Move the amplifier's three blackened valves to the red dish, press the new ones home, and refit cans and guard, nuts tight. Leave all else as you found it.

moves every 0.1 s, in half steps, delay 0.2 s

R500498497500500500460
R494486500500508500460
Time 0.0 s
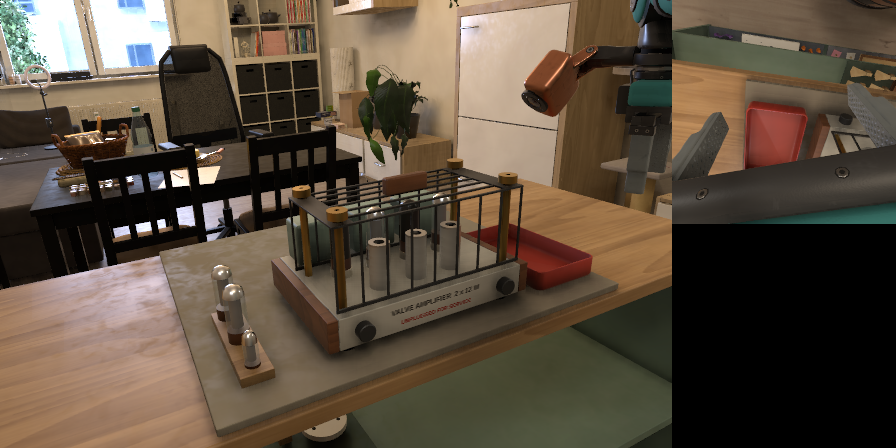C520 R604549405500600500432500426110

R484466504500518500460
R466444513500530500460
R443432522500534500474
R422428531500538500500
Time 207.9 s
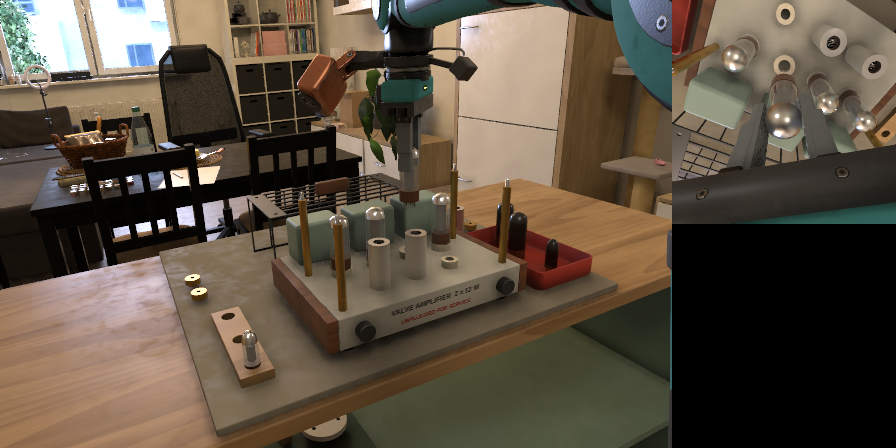C520 R529546430500600500459500409029

R499542498
R499564498
R501572497
R500566496
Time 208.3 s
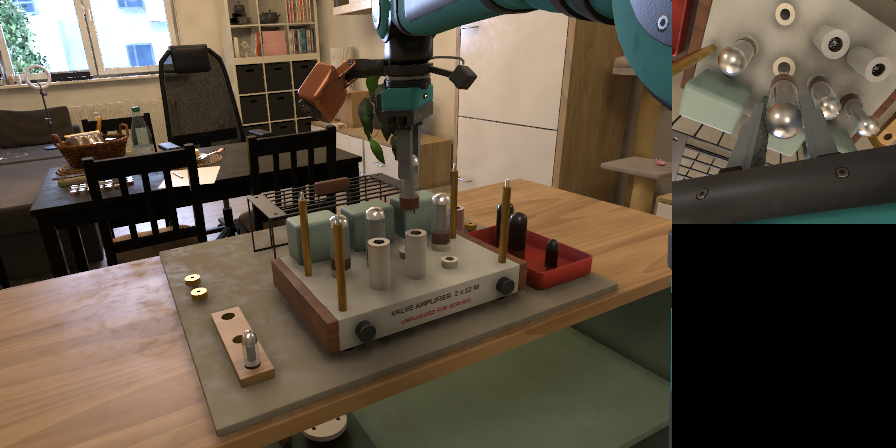C520 R529551430500600500459500409029

R500554496
R499538498
R501528497
R501518497
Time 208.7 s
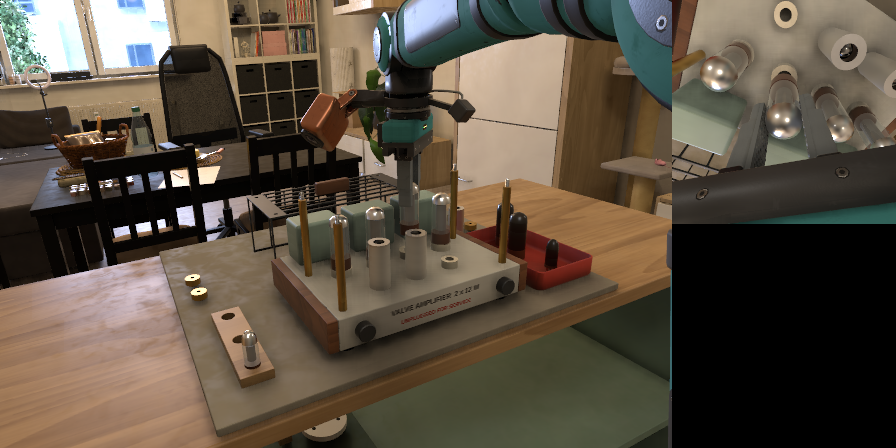C520 R529561429500600500459500409029

R501514497
R500512496
R499510498
hold
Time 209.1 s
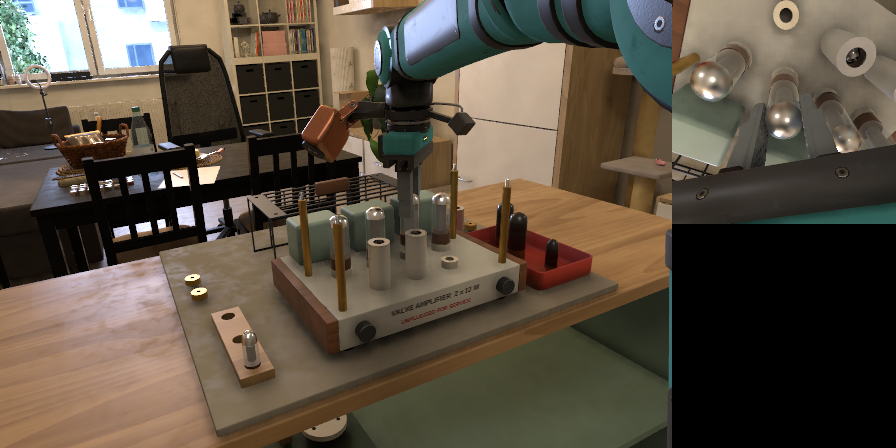C520 R529565429500600500459500409029

R499504498
hold
hold
R501508497
R501514497
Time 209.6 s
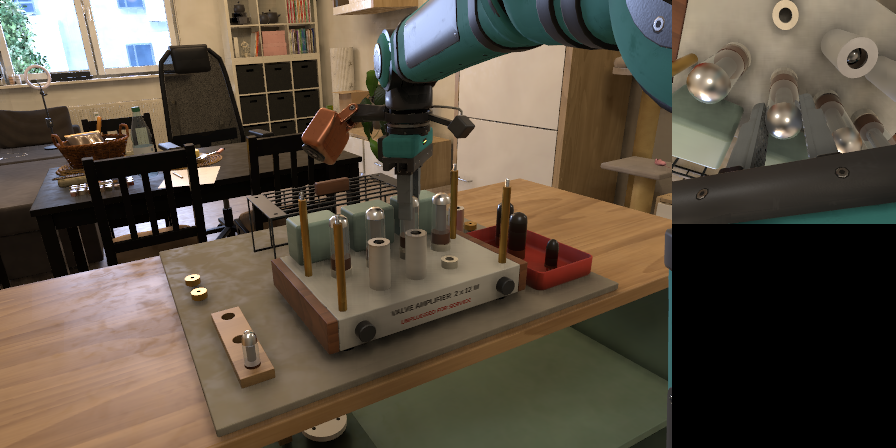C520 R529565429500600500459500409029

R501520497
R499520498
R499520498
hold
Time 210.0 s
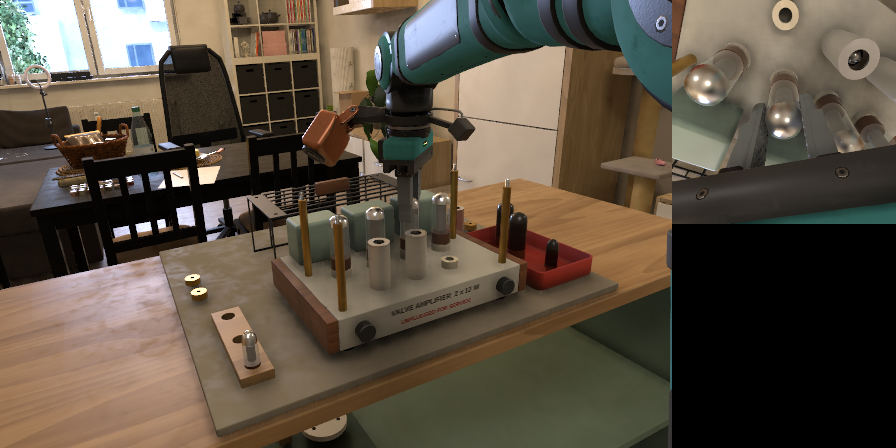C520 R529566429500600501459501409029

R499510498
R501502497
R501498497
R501494497
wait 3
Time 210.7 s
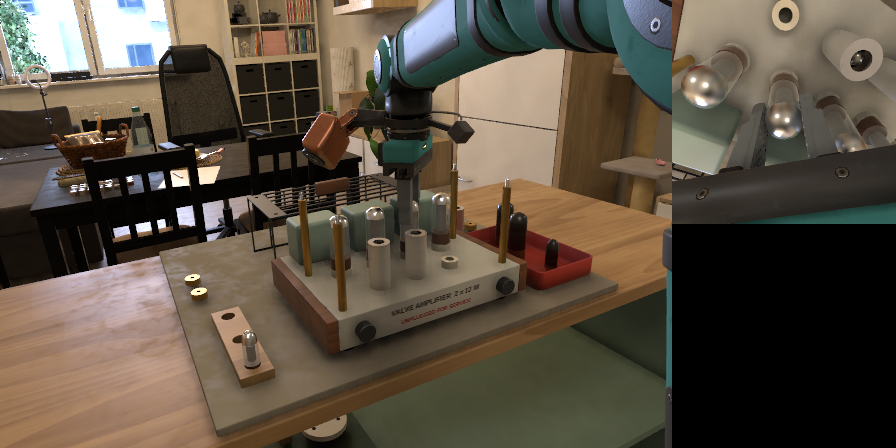C520 R529567430500600500459500409029

R501494497500500500513
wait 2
R499496498
R499484498
R499458498
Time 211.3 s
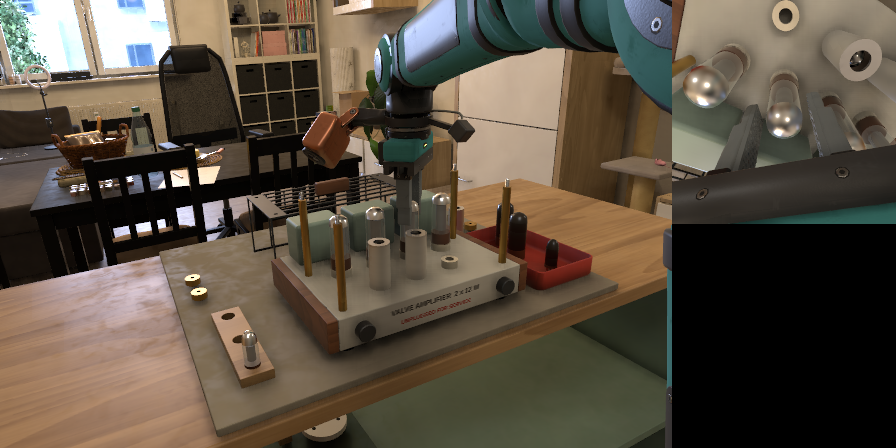C520 R529567429500600500459500409042

R494428492500504500491
R484402483500510500500
R463406462500516500500
R436432440500518500500
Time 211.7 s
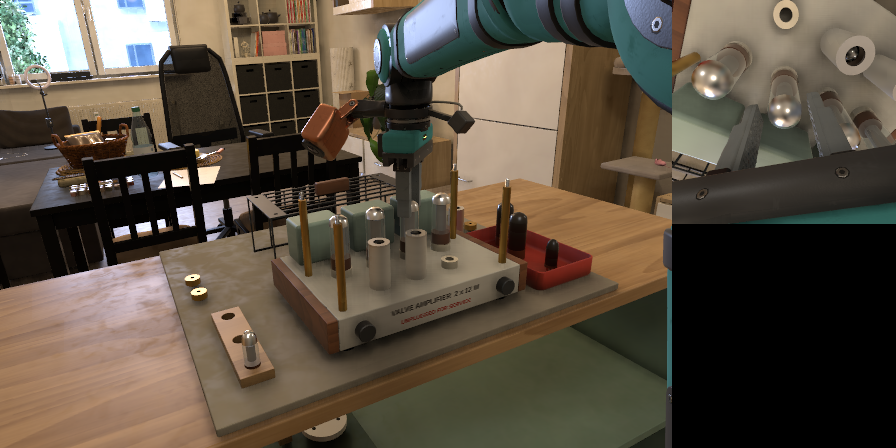C520 R529560429500600500458500409033

R414466418500520500500
R401494408500520500500
R397512405501522502500
R397522404501522502500
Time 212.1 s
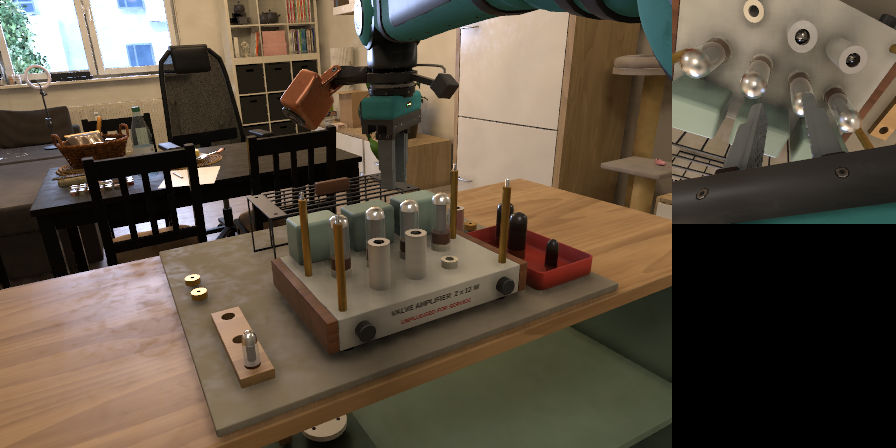C520 R519550420500600500449500414033

R398526402501520502500
R398524403500520500500
R397526402498520501500
R396528403498520501500
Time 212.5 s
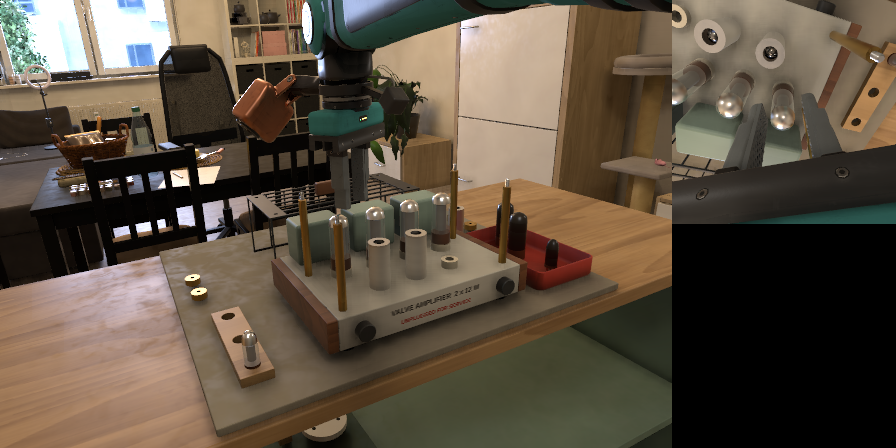C520 R502554406500600500440501420033

R398536405500520503500
R399544408501520501500
R410558415501522501500
R420574424499522501500
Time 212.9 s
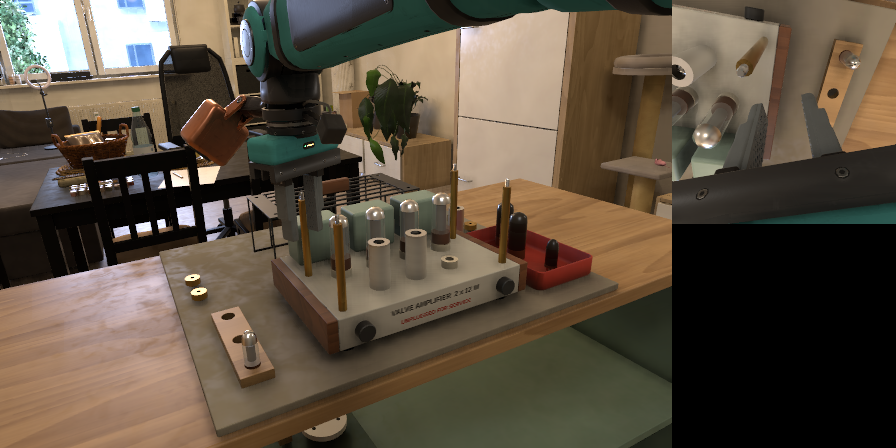C520 R486559391501600500431500428033

R439582442499522501500
R460580461499520501500
R478562479500516503500
R492538488
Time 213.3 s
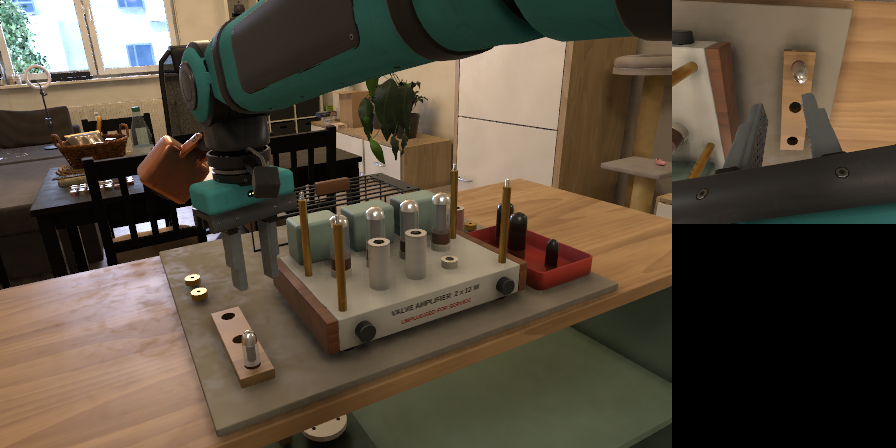C520 R474570379501600500423501436033

R498516496502506501500
R500504497500502500500
hold
hold
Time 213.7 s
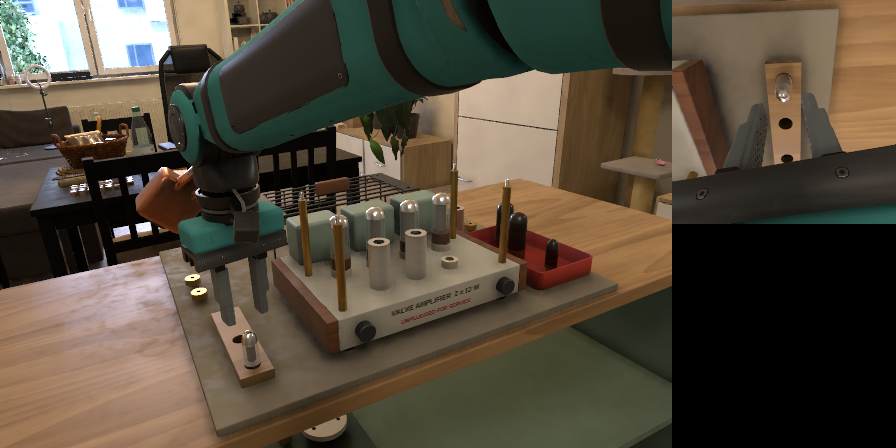C520 R472577378500600500419500441033

R501518498
R501538498
R501552498
R501552498
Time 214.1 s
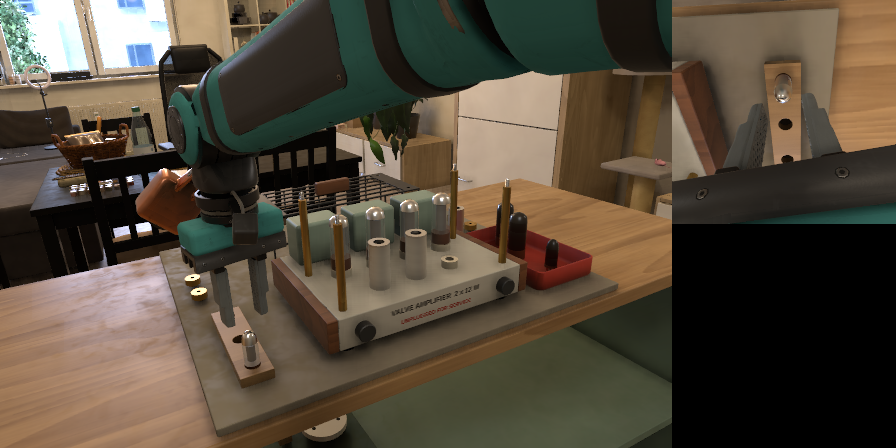C520 R472578378500600500419500441033

R501544498
R501532498
R501520498
hold
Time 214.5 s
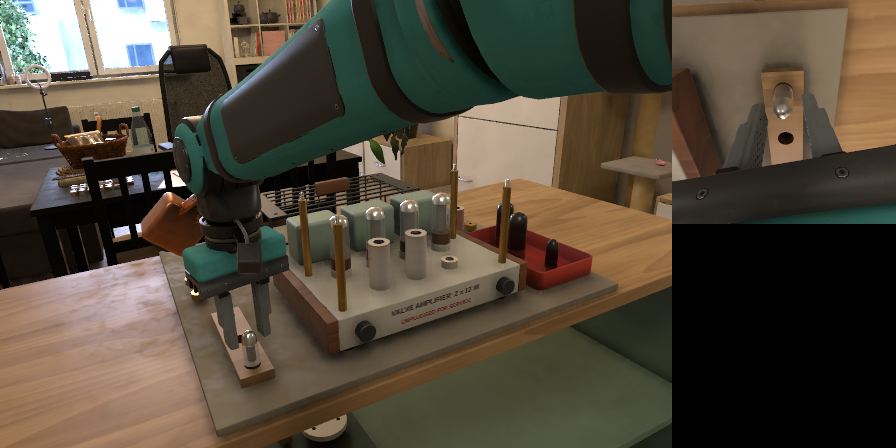C520 R472586378500600500419500441033

hold
hold
hold
R501496498500500500492
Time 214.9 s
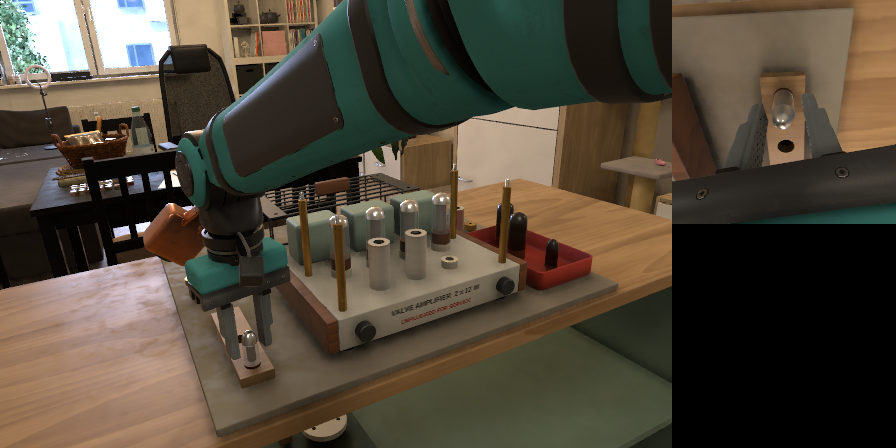C520 R472588378500600500419500441033

hold
R501498498500500500492
hold
R500498500500500500492
hold
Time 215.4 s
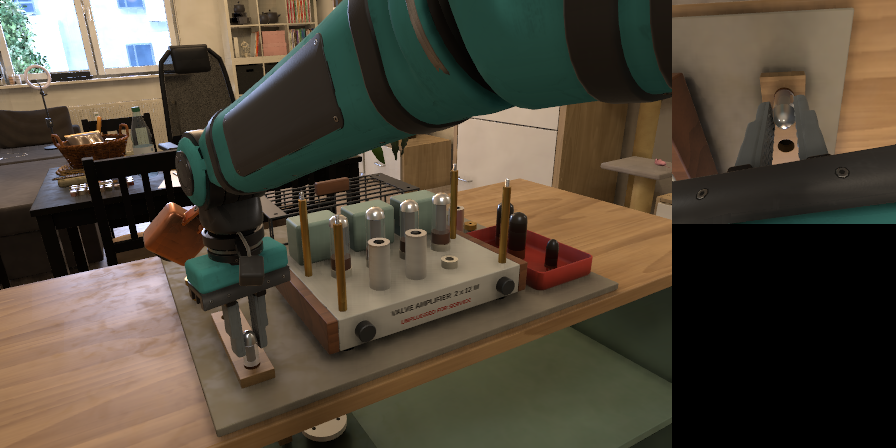C520 R472588378500600500419500441020

hold
R501498498
R501490498
R501474498
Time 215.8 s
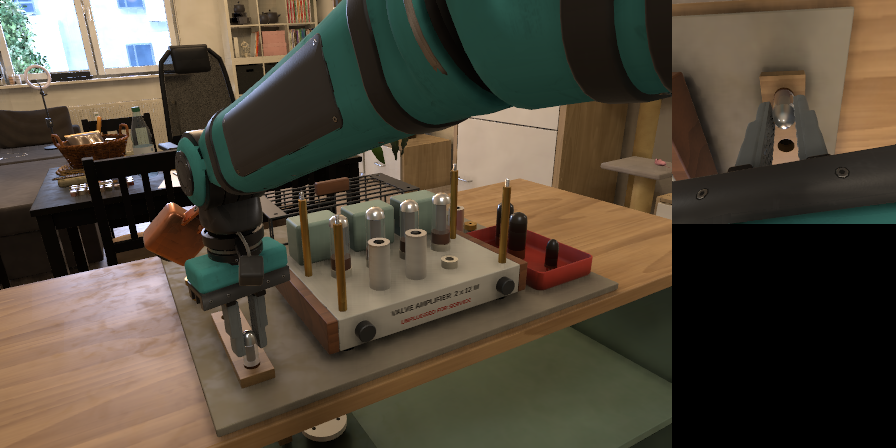C520 R472588378500600500419500441019

R501450498
R501424498
R501400498
R503378500
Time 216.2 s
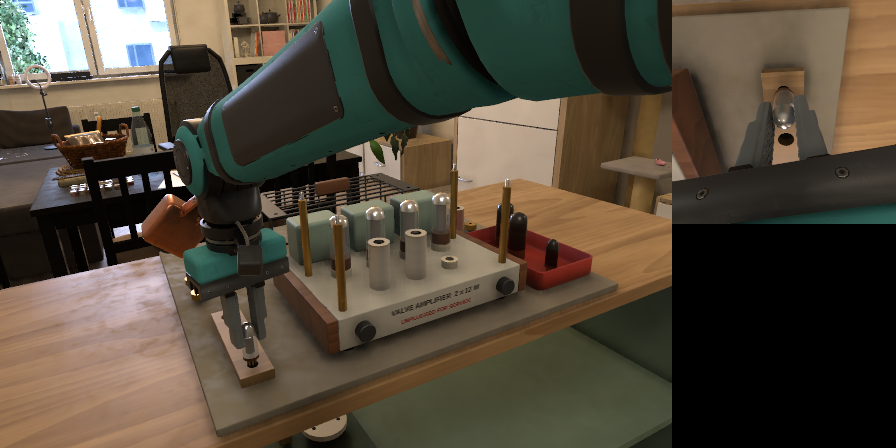C520 R472582378500600500419500441019

R510366503
R521360508
R537366517
R555376530
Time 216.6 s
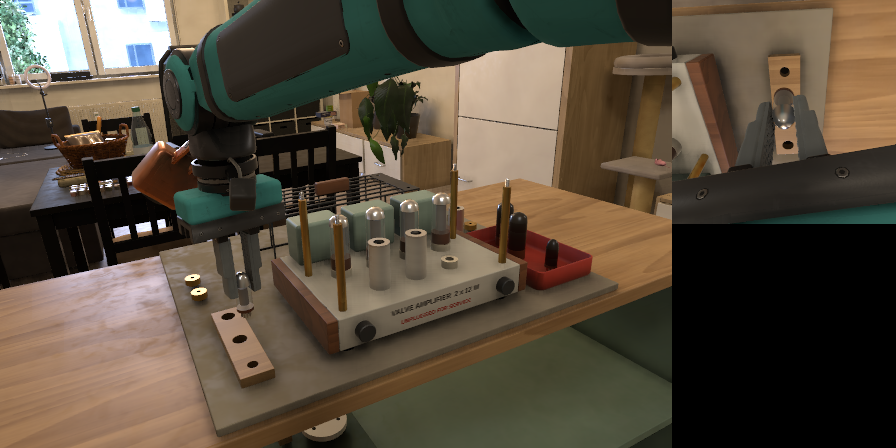C520 R473563378500600500419500441019

R575392543
R594408551
R606426558
R616442562
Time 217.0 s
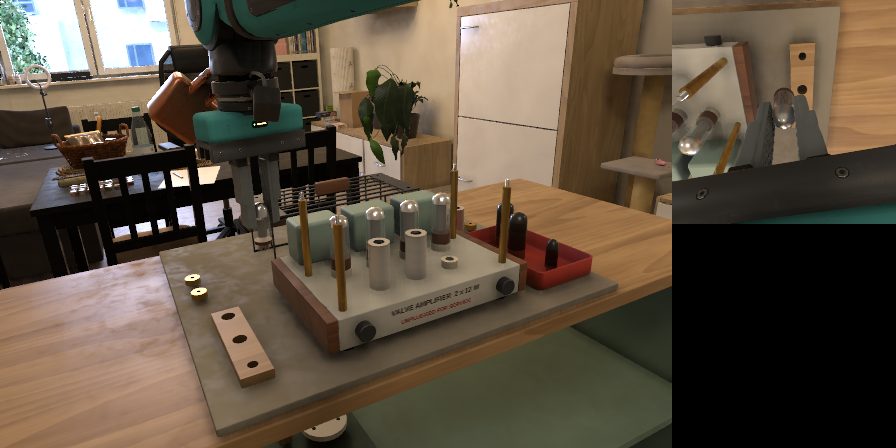C520 R483545384500600500419499441019

R620458566
R624470568
R625480569
R627488570
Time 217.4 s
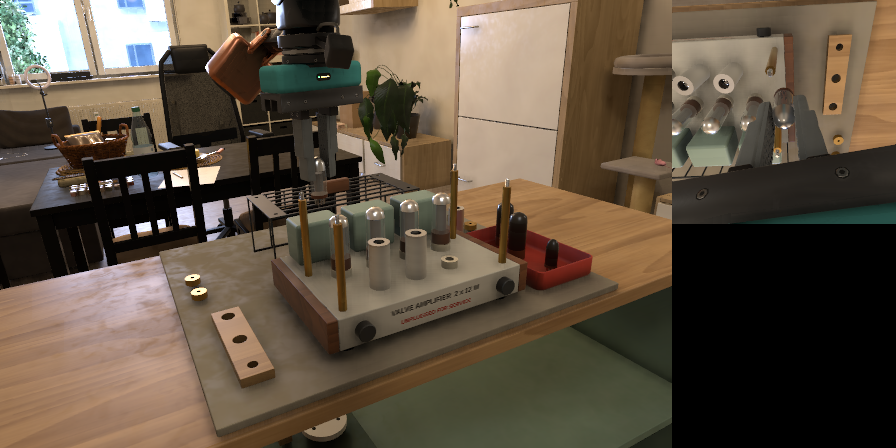C520 R501537395499600499419499441019

R627500570
R627510570
R622526567
R619542564
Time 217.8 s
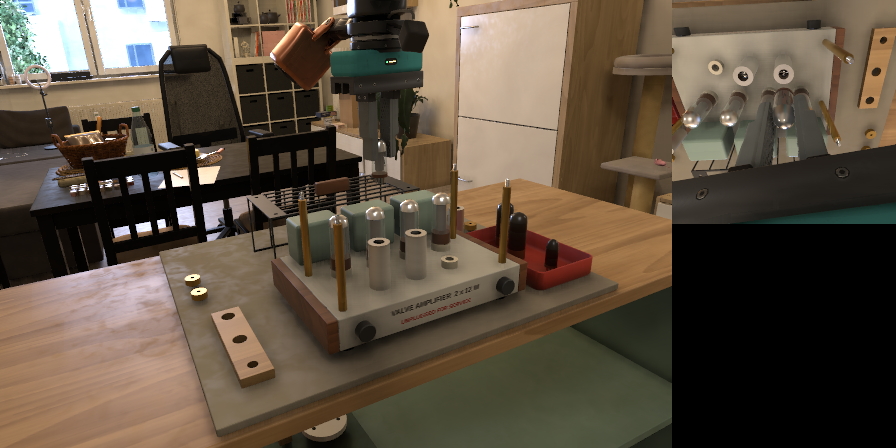C520 R521536406499600499419499441019

R605564557
R588586546
R561596532
R539592518
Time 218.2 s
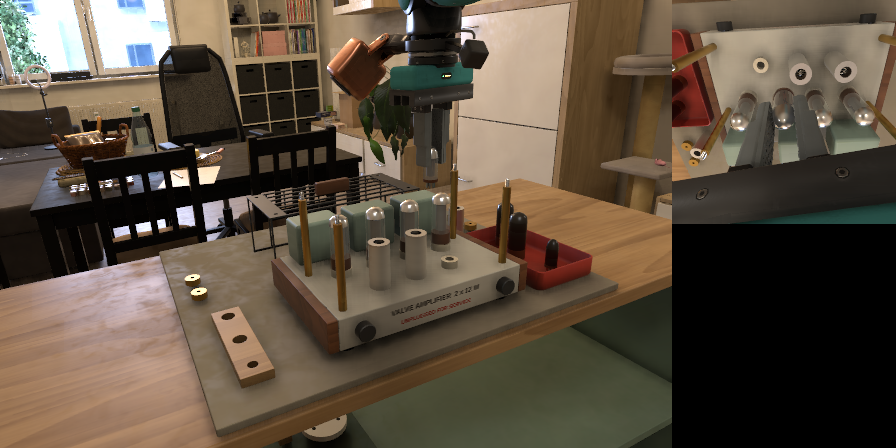C520 R538544416499600499419499441019

R519568508
R509538501
hold
hold
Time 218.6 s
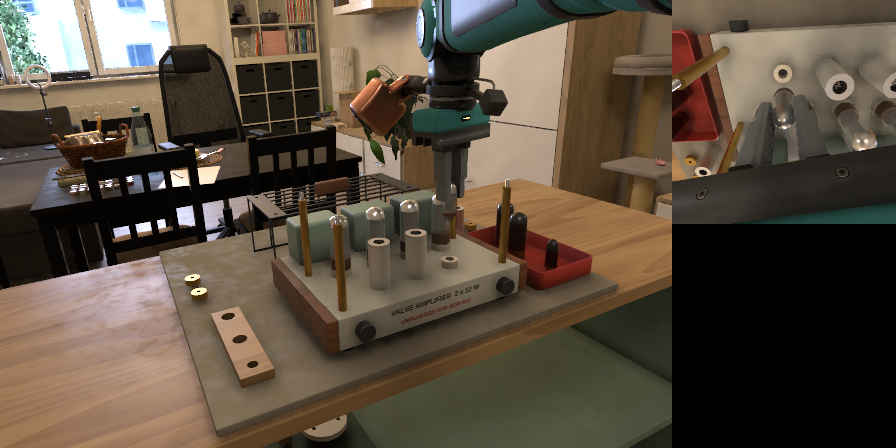C520 R543557418500600499419500441019

hold
hold
R500524497
R501548496
R501564496
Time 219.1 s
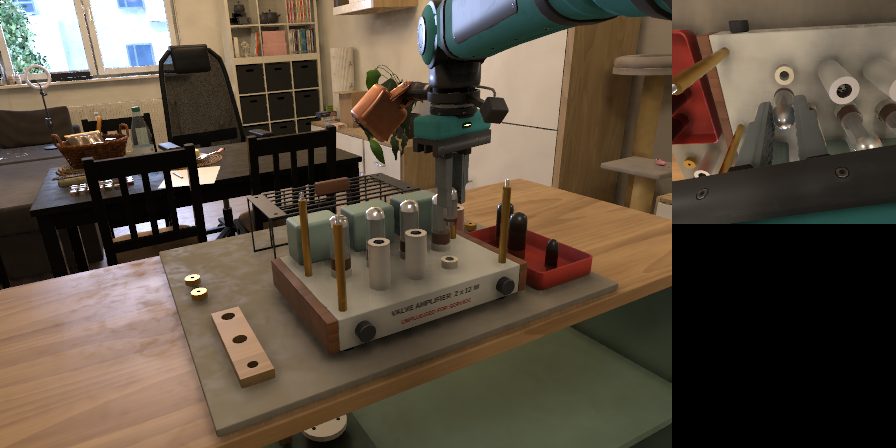C520 R543558419500600500419500441019

R501562498
R500548497
R500536497
R500524497
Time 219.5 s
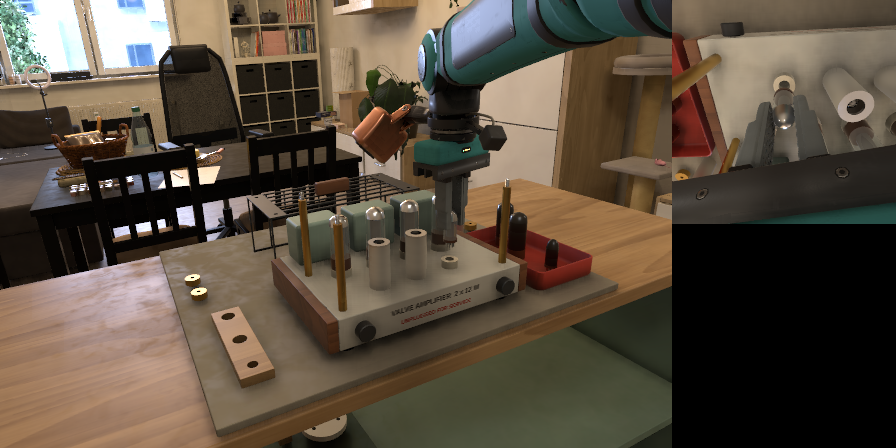C520 R543568419500600500419500441019

R501516498
R501512498
R500510497
R501510498
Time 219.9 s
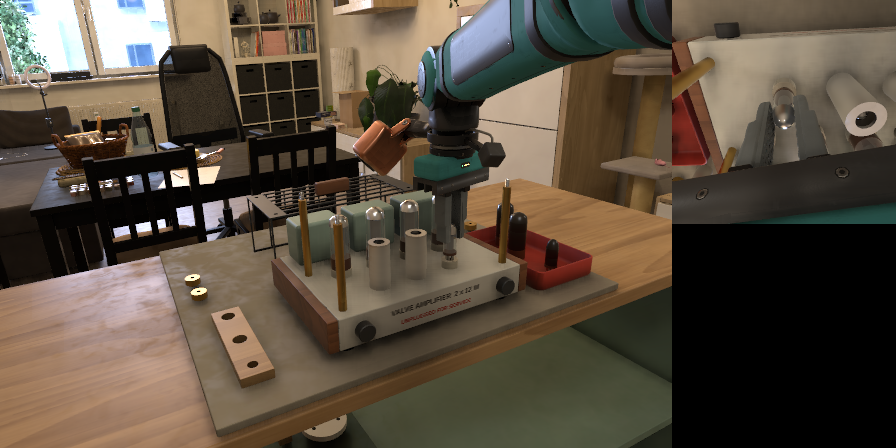C520 R543572418500600500419500441019

hold
hold
R501510498
R500512497
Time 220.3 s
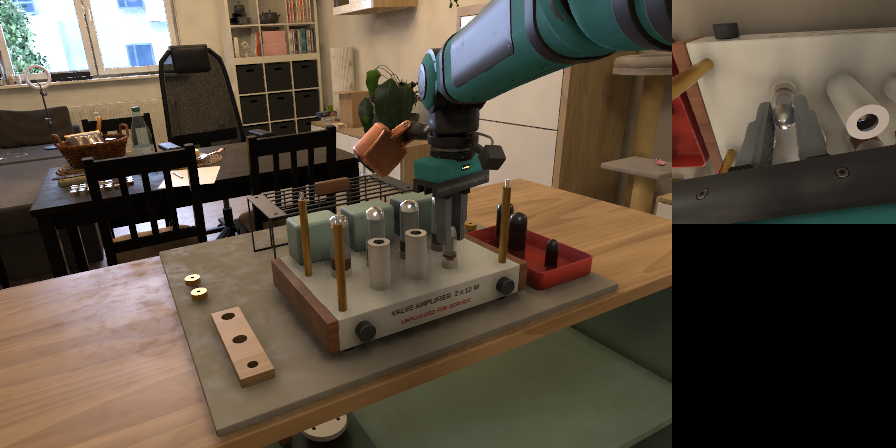C520 R543573418500600500419500441019

R500518497
R500520497
R501520498
hold
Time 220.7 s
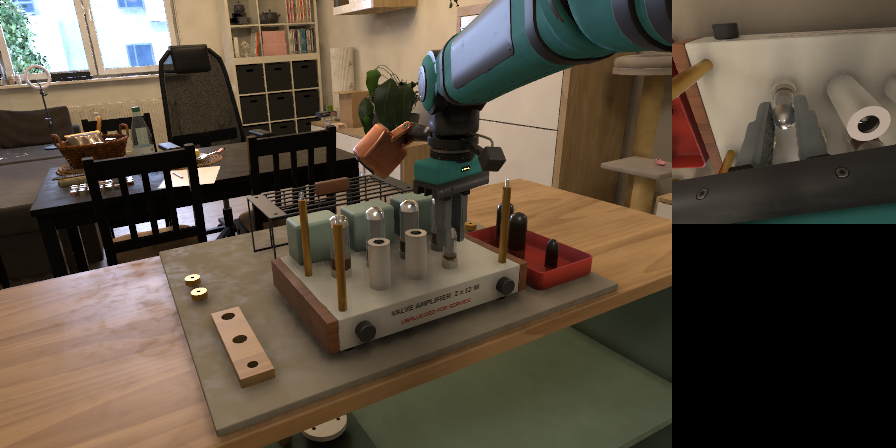C520 R543574418500600500419500441019

R501508498
R501502498
R501498498
R501496498
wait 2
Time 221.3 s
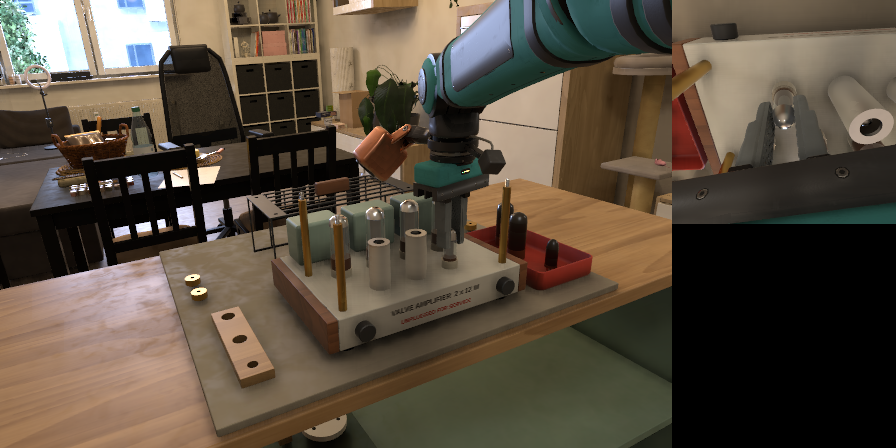C520 R543574418500600500419500441019

R500496497503502500514
hold
hold
R500496497500500500500
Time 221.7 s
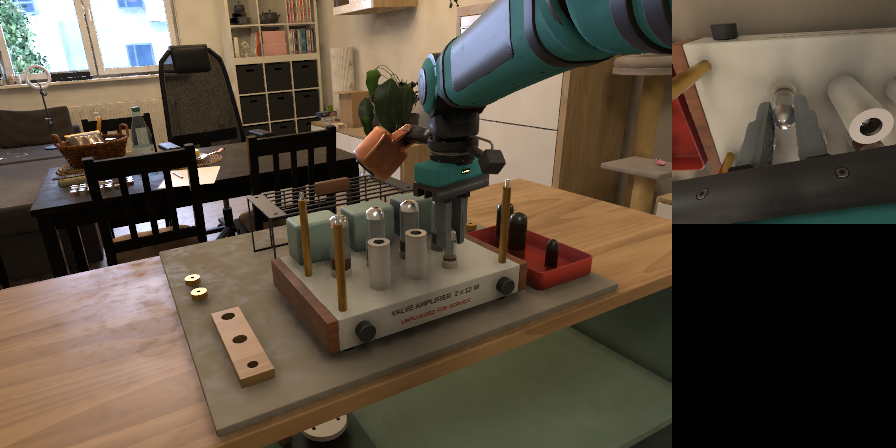C520 R543574418500600500419500442033

R501492498
R501470498
R501444498500502500510
R502410504500504500500
R506388516500506500500
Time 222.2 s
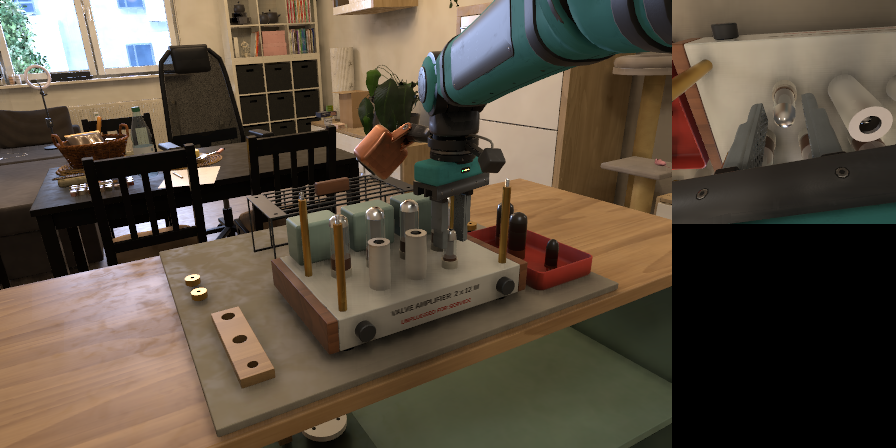C520 R543572419500600500419500442042

R512384543500508500500
R520394570500510500500
R526416597500510500500
R532438615500510500500
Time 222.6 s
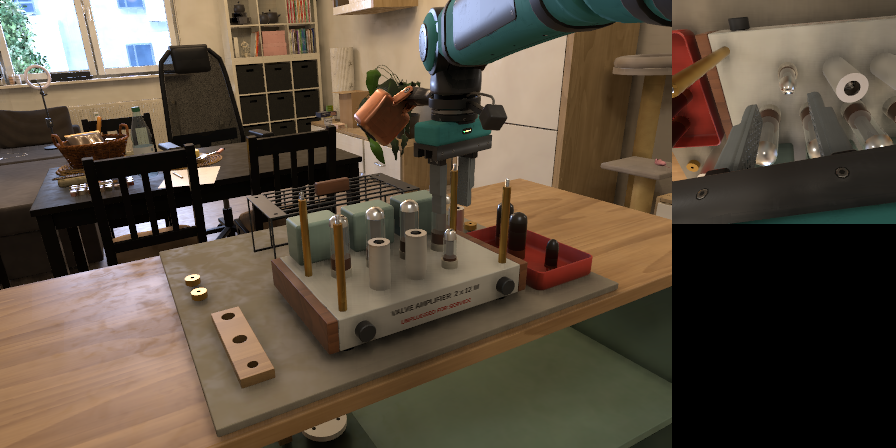C520 R544555422500600500417500444043

R536462625500510500500
R538478632500510500500
R538494635500510500500
R537508635501510498500
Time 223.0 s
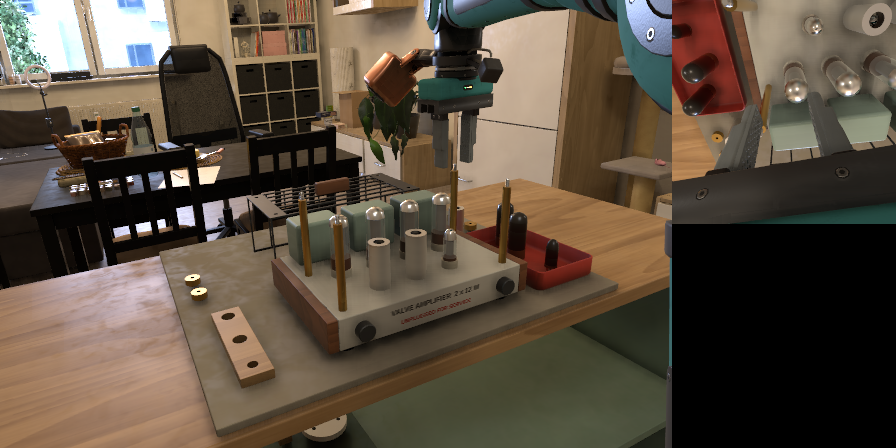C520 R549546440500600500414500449043

R537526631501510498500
R537544625501512498500
R532566612500510500500
R528588597502510501500
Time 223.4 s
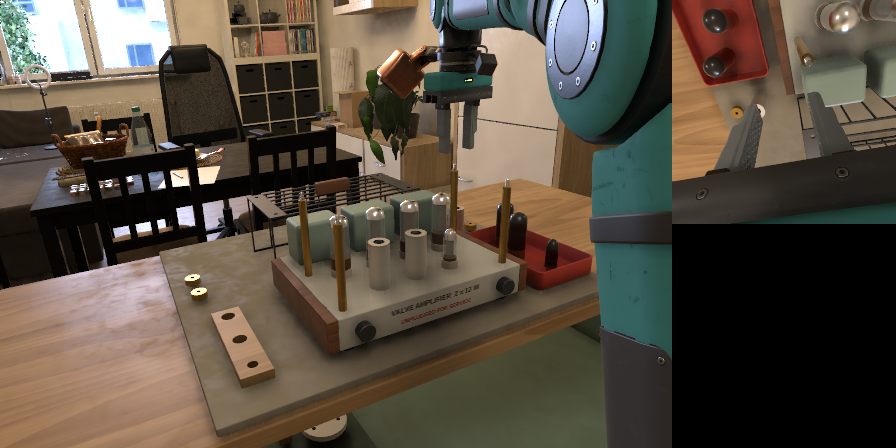C520 R555547462500600500411500454043

R521604572502510501500
R514612551503510499500
R509602528501510498500
R505584513501510498500
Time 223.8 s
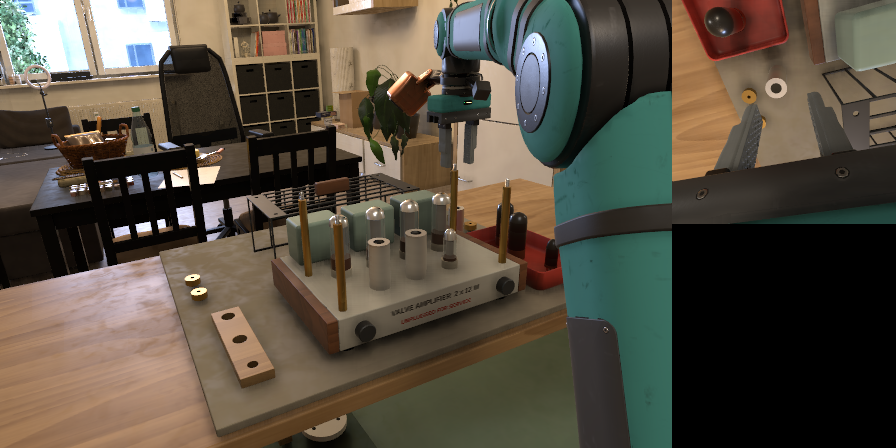C520 R559562477499600500409499459043

R503554503
hold
hold
hold
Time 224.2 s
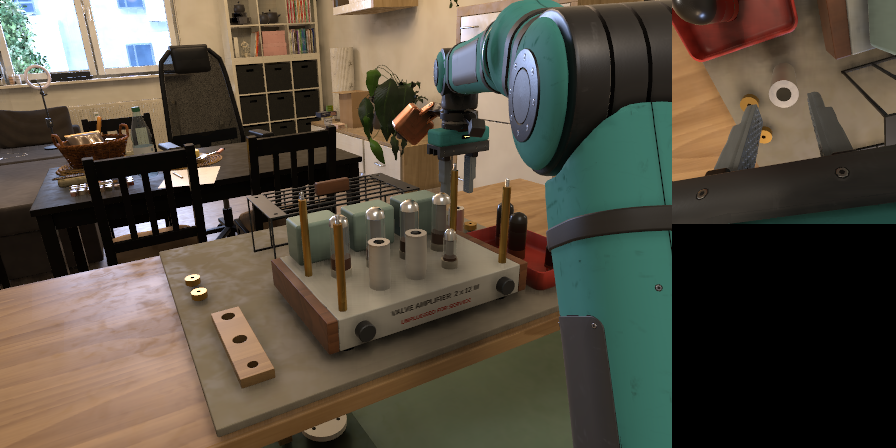C520 R560575480500600500407500464043

hold
R501514498
R501532498
R501544498
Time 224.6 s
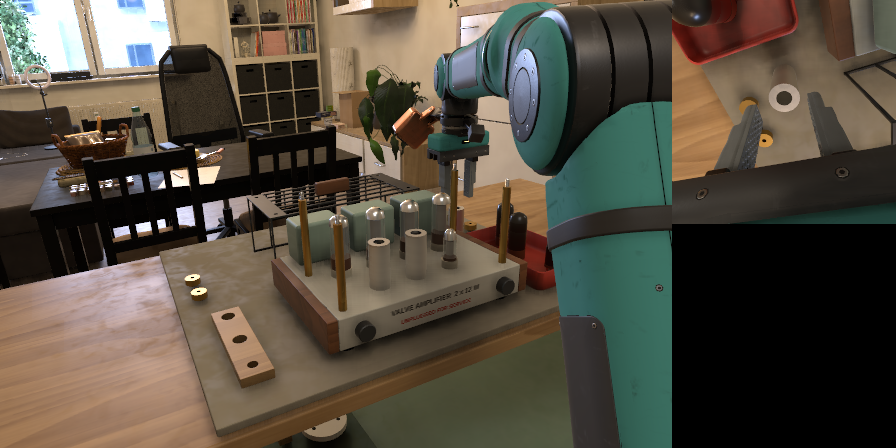C520 R560576480500600500407500464043

R499544497
R499534497
R500526496
R501516496
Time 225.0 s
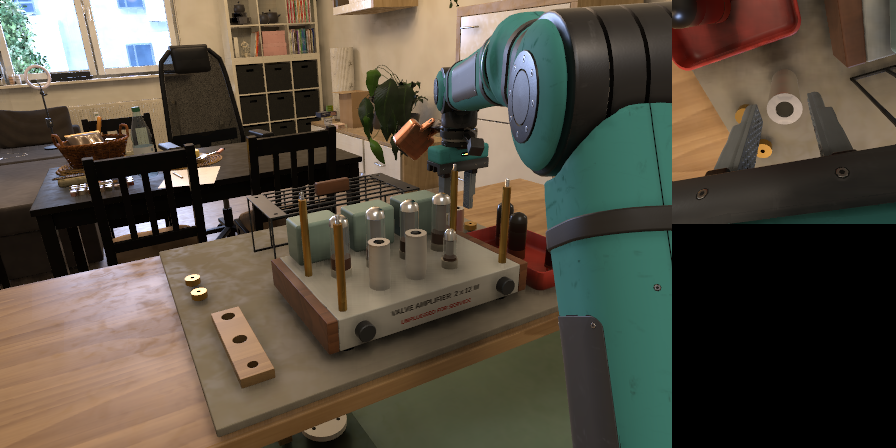C520 R560583480500600500407500464043

R501506498
hold
hold
hold
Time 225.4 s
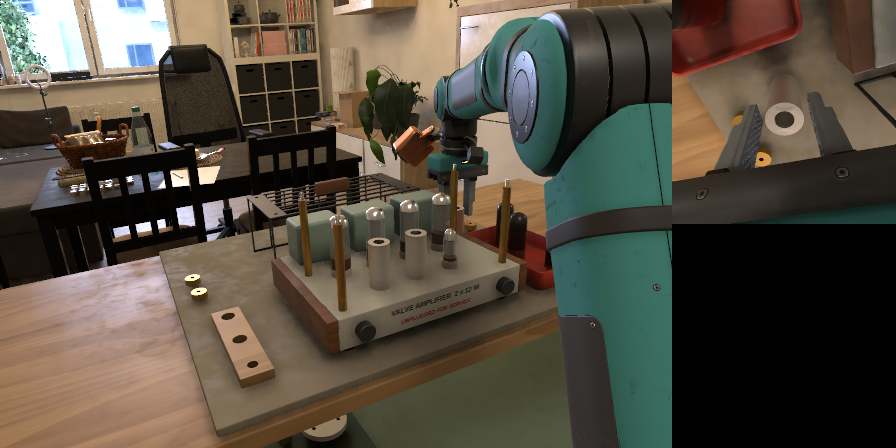C520 R560585480500600500407500464043

R499496497500500500494
hold
R501496498502500501494
hold
R501498496500500500494
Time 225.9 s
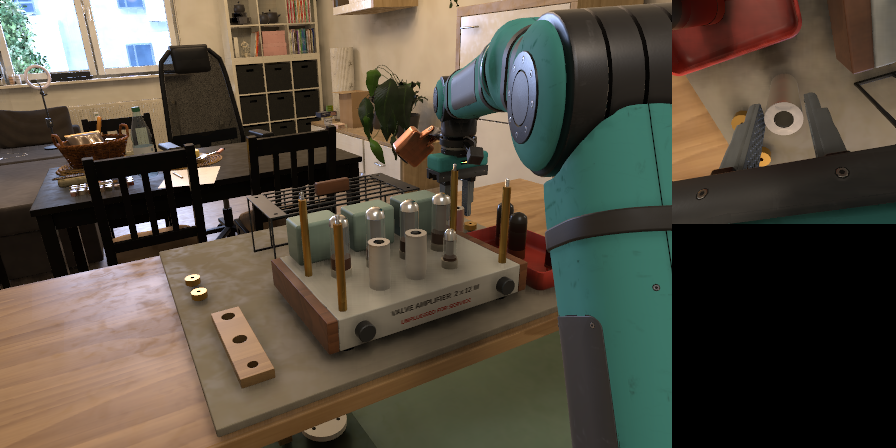C520 R560585480500600500407500464031

hold
R499498497500500500494
hold
R499484497
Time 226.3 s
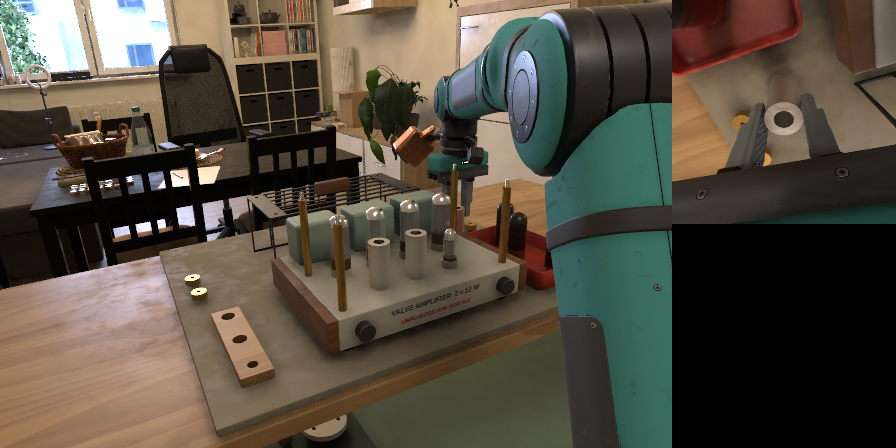C520 R560585480500600500407500464030

R499464497500498500500
R501430498500496500500
R501398498500494500500
R500374494500492500500
R499360491500492500500
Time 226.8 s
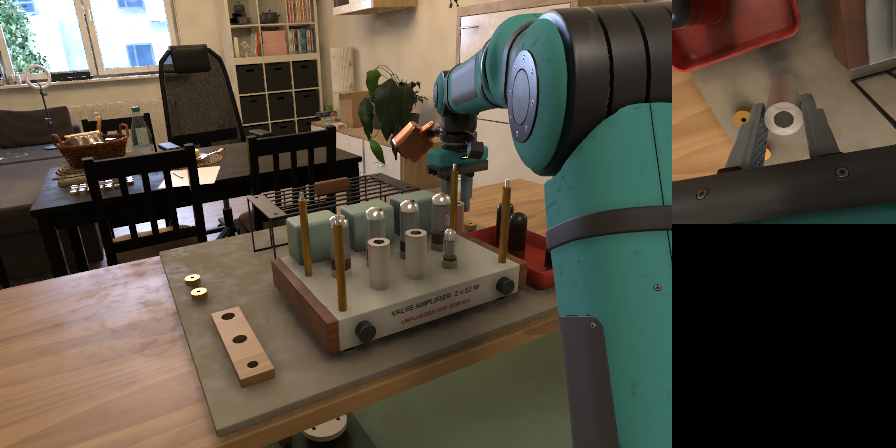C520 R560580480500600500407500463030

R496356479500492500500
R492358464500492500500
R486366443500490500500
R480376423500490500500
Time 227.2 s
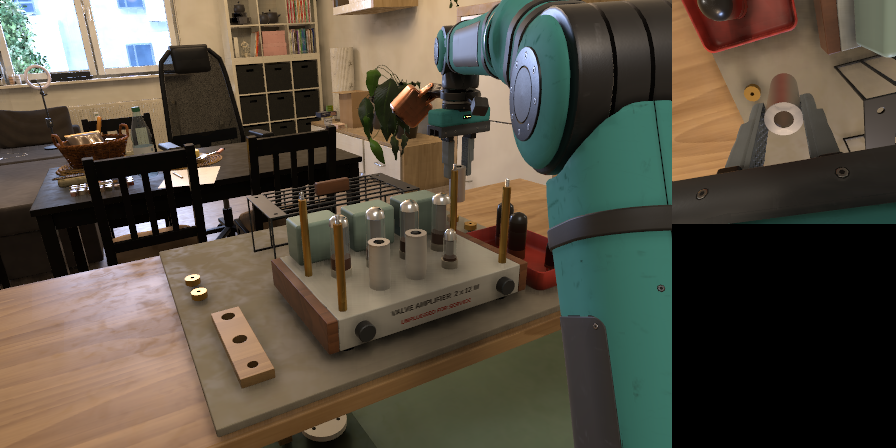C520 R559558479500600500409500459030

R475390404500490500500
R471408387499492502500
R466428374499492502500
R464444368499492502500
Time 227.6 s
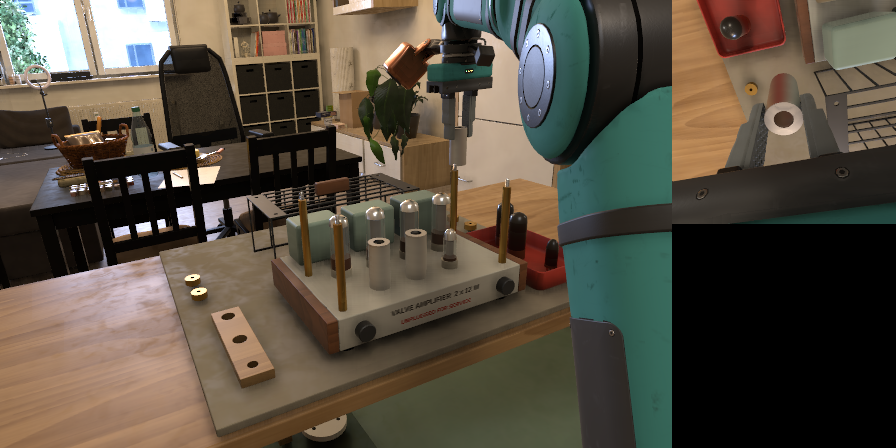C520 R556539467500600501411501454030

R462460361500492500500
R462474358500490500500
R463494359500490500500
R463518362500490500500
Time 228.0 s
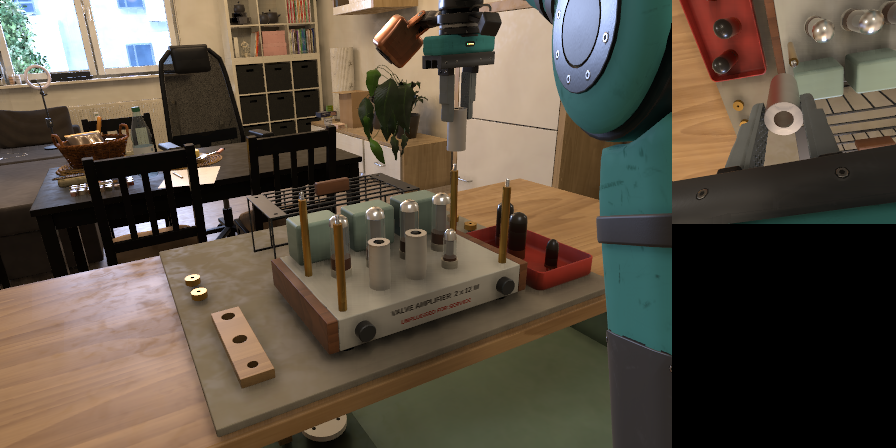C520 R551531447500600500413500450030

R466548376500492500500
R472578397499492502500
R483592427499492502500
R488590456499492502500
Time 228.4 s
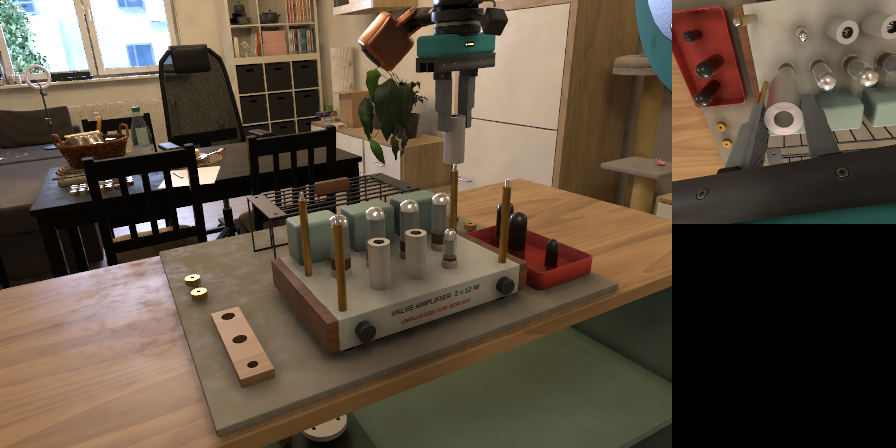C520 R545535426500600501416501446030

R494568477500492500500
R498540489
hold
hold
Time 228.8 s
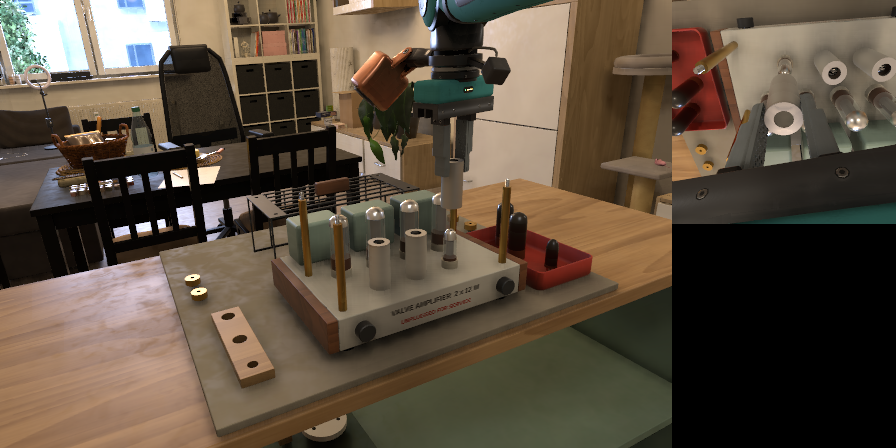C520 R543549419500600500419500442030

hold
hold
R500516497
R500536497
R500558497
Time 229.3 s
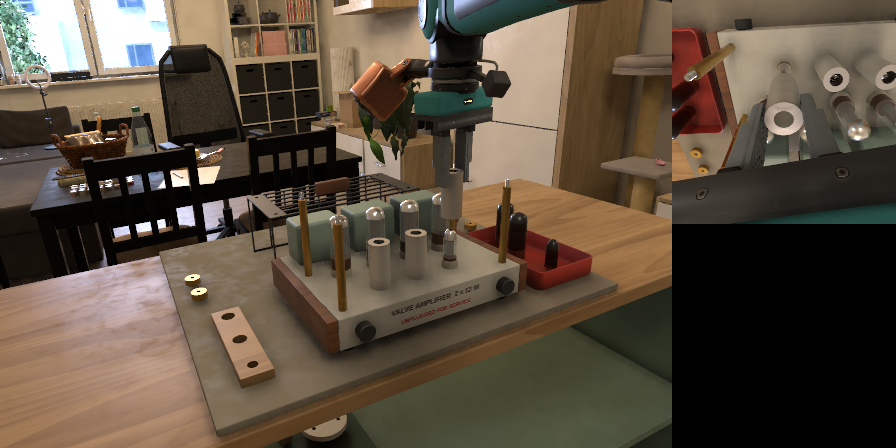C520 R543550419500600500419500441030

R498568499
R500566497
R500556497
R500542497
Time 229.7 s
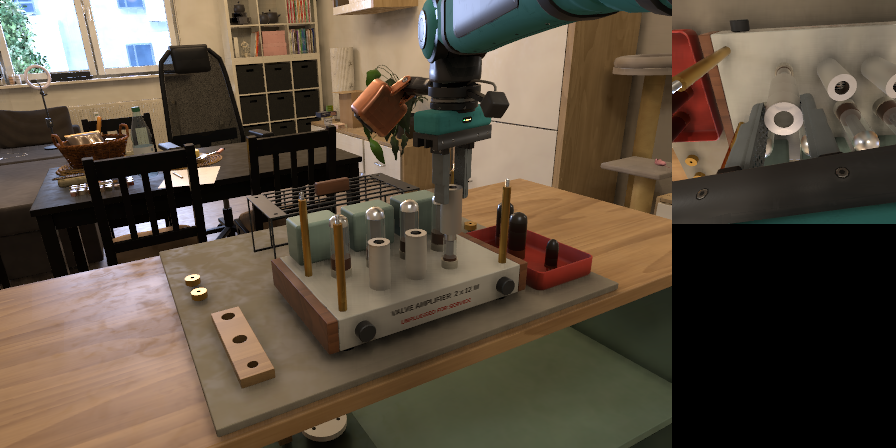C520 R543559419500600500419500441030

R500532497
R500524497
R500520497
R500518497
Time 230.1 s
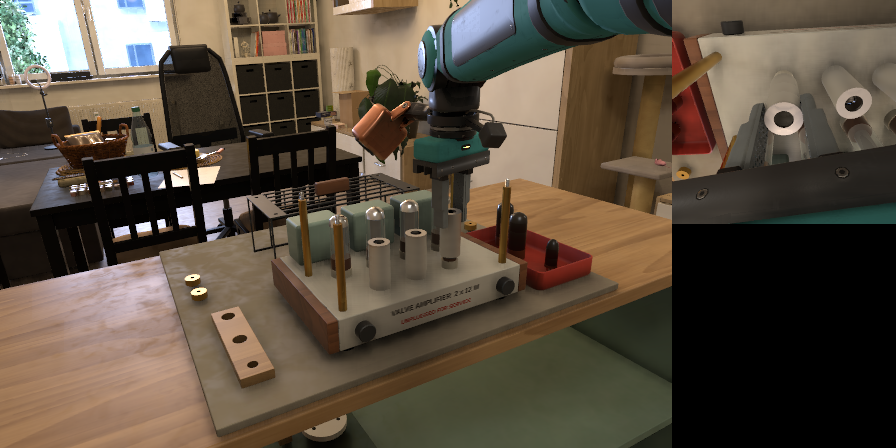C520 R543567419500600500419500441030

R501518498
R501512498
hold
hold
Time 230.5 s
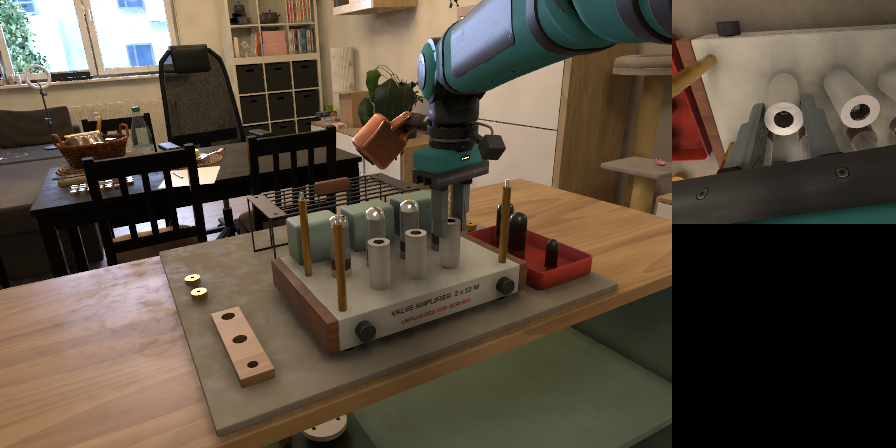C520 R543570419500600500419500441030

hold
R500498497500500500513
hold
hold
